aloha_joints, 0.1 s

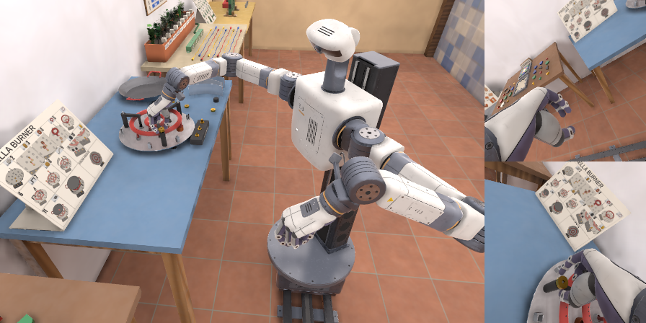R joints 92 68 -85 99 73 -65 32, 602 -372 114, 0 0 -100, 100 2 0, 14, tips 6 26 124, 24 66 126, 7 45 70, -10 42 62, -21 41 56. L joints 84 95 -55 116 102 -78 5, 420 410 223, 0 -1 -100, -94 34 0, 25, tips 15 -27 124, 24 -67 126, 7 -67 126, -10 -40 66, -21 -40 60. Torso joints 564. Base. Camera 709 778 819, -30 -72 -63, -92 39 -1
[1.470, 1.655, -0.968, 2.033, 1.773, -1.367, 0.086, 0.26, 0.015, -0.027, 0.124, 0.024, -0.067, 0.126, 0.007, -0.067, 0.126, -0.010, -0.040, 0.066, -0.021, -0.040, 0.060, 1.608, 1.192, -1.485, 1.721, 1.277, -1.128, 0.565, 0.15, 0.006, 0.026, 0.124, 0.024, 0.066, 0.126, 0.007, 0.045, 0.070, -0.010, 0.042, 0.062, -0.021, 0.041, 0.056, 0.564, 0.000, 0.000, 0.000]

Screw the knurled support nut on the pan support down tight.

[1.469, 1.655, -0.968, 2.032, 1.773, -1.367, 0.086, 0.26, 0.015, -0.026, 0.125, 0.024, -0.067, 0.126, 0.007, -0.067, 0.126, -0.010, -0.040, 0.066, -0.022, -0.040, 0.059, 1.608, 1.191, -1.485, 1.720, 1.277, -1.128, 0.565, 0.03, 0.000, 0.034, 0.124, 0.030, 0.058, 0.125, 0.007, 0.045, 0.069, -0.010, 0.042, 0.062, -0.021, 0.041, 0.056, 0.564, 0.000, 0.000, 0.000]
